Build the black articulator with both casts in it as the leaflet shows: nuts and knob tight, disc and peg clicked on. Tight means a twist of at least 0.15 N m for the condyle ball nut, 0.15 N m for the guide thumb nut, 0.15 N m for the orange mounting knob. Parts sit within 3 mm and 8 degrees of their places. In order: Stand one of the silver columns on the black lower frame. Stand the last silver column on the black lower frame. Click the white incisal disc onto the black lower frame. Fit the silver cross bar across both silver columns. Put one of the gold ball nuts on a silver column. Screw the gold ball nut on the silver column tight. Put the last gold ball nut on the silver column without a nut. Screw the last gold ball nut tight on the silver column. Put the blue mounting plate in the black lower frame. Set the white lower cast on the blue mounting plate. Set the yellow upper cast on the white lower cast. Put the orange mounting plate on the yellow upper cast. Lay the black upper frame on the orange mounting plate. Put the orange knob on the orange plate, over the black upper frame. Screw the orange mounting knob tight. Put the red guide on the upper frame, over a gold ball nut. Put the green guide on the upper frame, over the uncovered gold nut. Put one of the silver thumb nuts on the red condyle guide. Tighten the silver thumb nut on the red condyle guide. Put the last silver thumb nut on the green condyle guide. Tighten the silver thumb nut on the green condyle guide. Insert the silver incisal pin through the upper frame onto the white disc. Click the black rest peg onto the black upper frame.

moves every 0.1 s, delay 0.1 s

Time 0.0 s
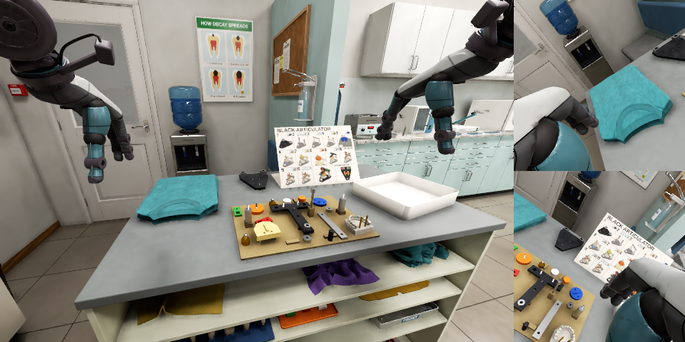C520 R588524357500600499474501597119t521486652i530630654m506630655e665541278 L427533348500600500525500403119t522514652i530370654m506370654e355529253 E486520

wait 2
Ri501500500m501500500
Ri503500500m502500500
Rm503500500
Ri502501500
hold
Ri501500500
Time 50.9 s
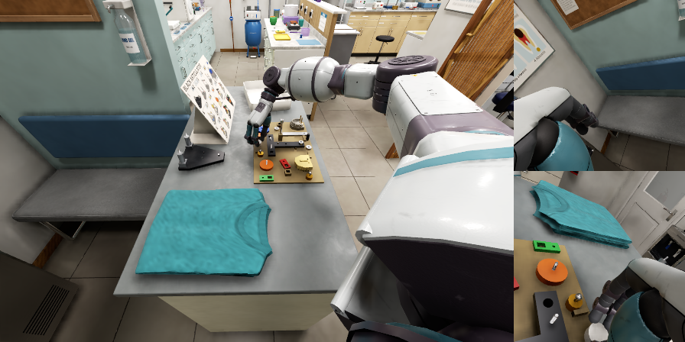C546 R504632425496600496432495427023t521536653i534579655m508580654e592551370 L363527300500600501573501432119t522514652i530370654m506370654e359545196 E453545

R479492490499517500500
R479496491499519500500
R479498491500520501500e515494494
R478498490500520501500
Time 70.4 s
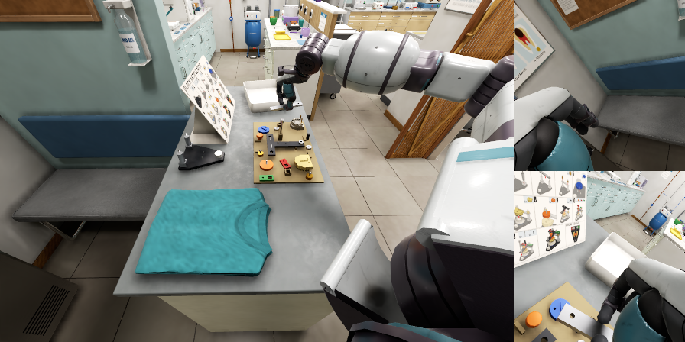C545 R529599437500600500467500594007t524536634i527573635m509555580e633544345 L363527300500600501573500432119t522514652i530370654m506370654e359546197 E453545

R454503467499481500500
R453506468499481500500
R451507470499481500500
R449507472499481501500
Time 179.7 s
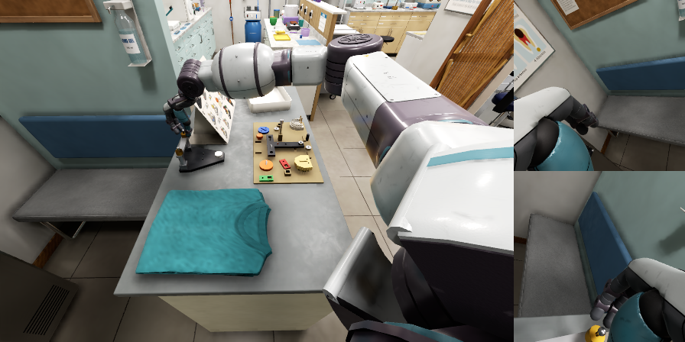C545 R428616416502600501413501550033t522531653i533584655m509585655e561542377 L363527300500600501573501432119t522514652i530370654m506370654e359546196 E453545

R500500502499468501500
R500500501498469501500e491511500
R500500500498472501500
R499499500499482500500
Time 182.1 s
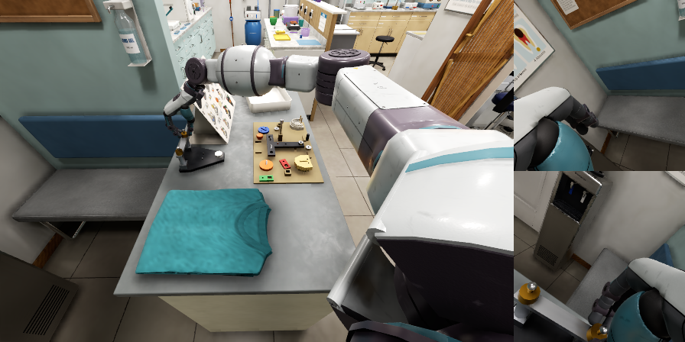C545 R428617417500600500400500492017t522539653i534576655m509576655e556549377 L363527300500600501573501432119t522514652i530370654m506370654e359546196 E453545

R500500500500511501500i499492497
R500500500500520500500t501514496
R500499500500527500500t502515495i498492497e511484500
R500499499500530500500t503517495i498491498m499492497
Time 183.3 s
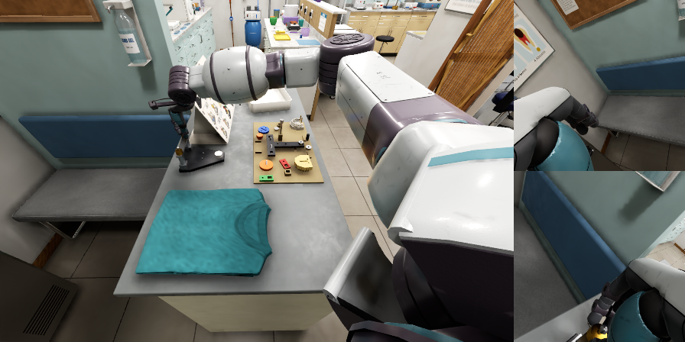C545 R428617416499600499454501589016t521539653i534575655m509576654e556542377 L363527300500600501573501432119t522514652i530370654m506370654e359546196 E453545

R498499500500552499500
R498499500500553498500e443500496
R499500500500554498500
R498499500500554497500e439506490
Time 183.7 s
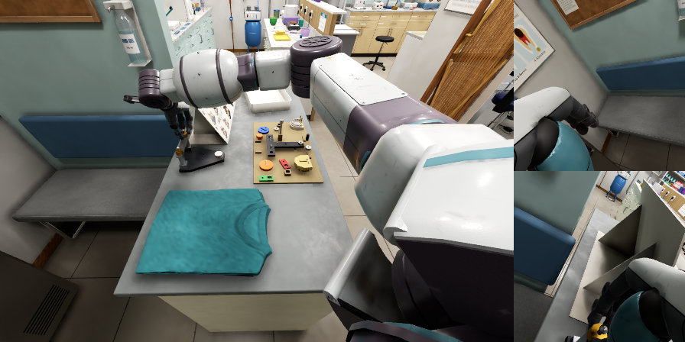C545 R428617417498600499524502597016t521539653i534575655m509575654e539543377 L363527300500600501573500432119t522514652i530370654m506370654e359546197 E453545

R499499500500551497500
R499499499500541497500e454507488
R500500499500529498500t504519495e467501491
R500499499500515499500
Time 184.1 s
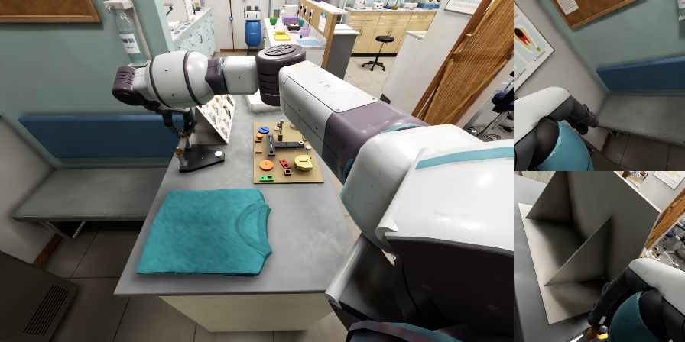C546 R428617417499600500577501563016t521539653i534575655m509576654e519546373 L363528300500600501573500432119t522514652i530370654m506370654e359546196 E453545

hold
R500499499499501499500
hold
hold
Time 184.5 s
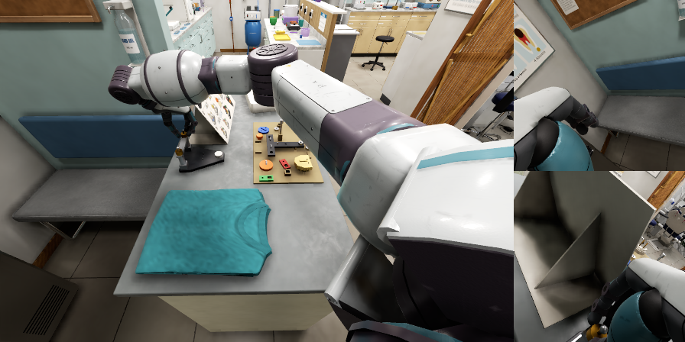C546 R427617417500600499583500556016t521539653i534575655m509576654e514546372 L363527300500600501573501432119t522514652i530370654m506370654e359546196 E453545

hold
hold
R500499500
R500498500
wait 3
Rt503512497i498493498m500495498
R500498499t501503499i500498499m500499499
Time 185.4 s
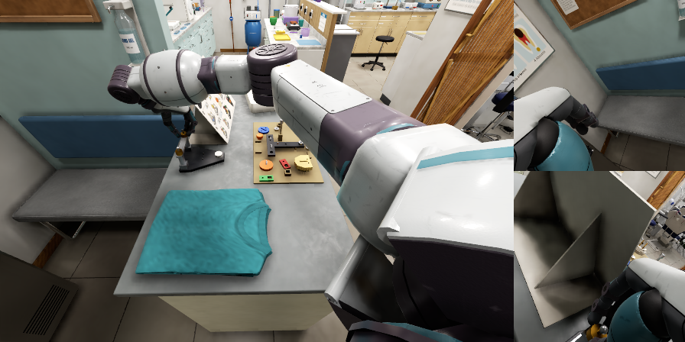C546 R427617417500600499582500557016t521539653i534575655m509576654e514545372 L363527300500600501573501432119t522514652i530370654m506370654e359546196 E453545

R500497499t500499500i500501500m500501500
R500497499501500500500
R500497499i500501500m500501500
R500498499501499500500t500499500i500501500
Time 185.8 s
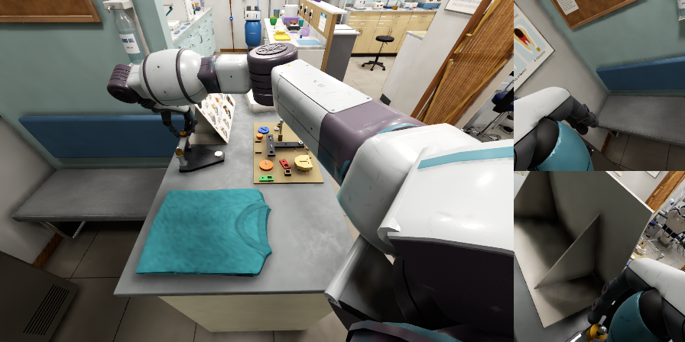C546 R427616416500600500583500556019t521537654i534577655m509577654e514545372 L363527300500600501573501432119t522514652i530370654m506370654e359546196 E453545

R500499499500492500500t500497500i500504500m500504500
R500500500500484500500t500493500i500508500m500507500
R501500500500474500500e525491507
R501499500500466500500t500497500i499504500
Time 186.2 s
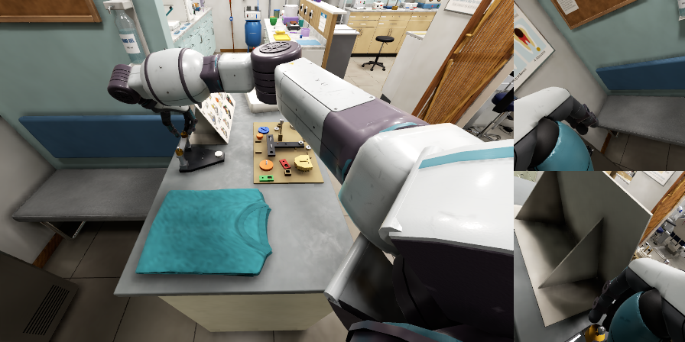C545 R427616416500600500576499565026t521534653i534581655m509581654e517544373 L363527300500600501573500432119t522514652i530370654m506370654e359546196 E453545

R502499500500455500500
R502500500500447501500e556491510
R502500500499443501500
R502499500499443501500e560495505
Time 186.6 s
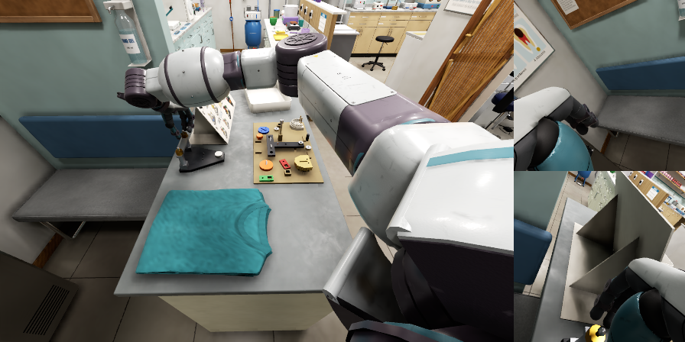C545 R428616416501600500527499596033t521531653i533585655m509584654e533541377 L363528300500600501573500432119t522514652i530370654m506370654e359546196 E453545

R502500500500445501500
R501500500500448501500e545497500
R500499500499454502500e534496499
R500498501499460502500
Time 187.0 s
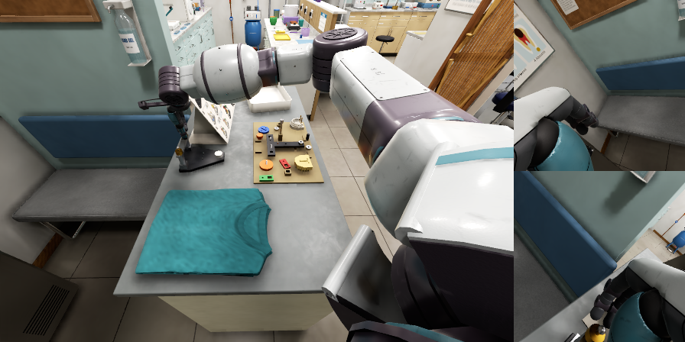C545 R428616416502600501453500588033t521531653i533585655m509584654e553539378 L363527300500600501573501432119t522514652i530370654m506370654e359546196 E453545

R502501501499464501500e517502499
R501500502499465501500
R500499502499467501500
R500501501498469501500
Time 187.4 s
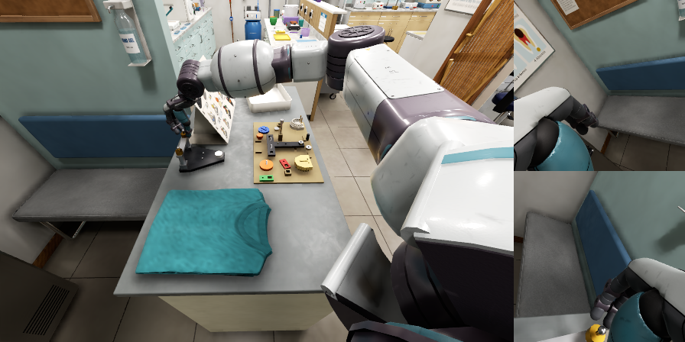C545 R428615416502600501414501552033t521531653i533585655m509584654e561538377 L363527300500600501573501432119t522514652i530370654m506370654e359546196 E453545

R500500501498469501500
R500500501499469501500
R500500501499471501500
R499500501499479501500
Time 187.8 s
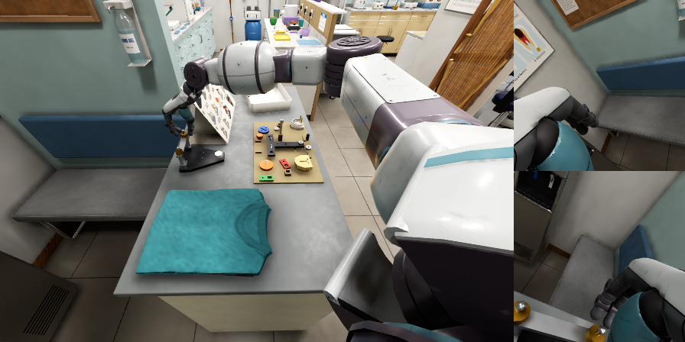C545 R429615416500600501401500510033t521531653i533585655m509584654e560544377 L363527300500600501573501432119t522514652i530370654m506370654e359546196 E453545

hold
hold
hold
hold
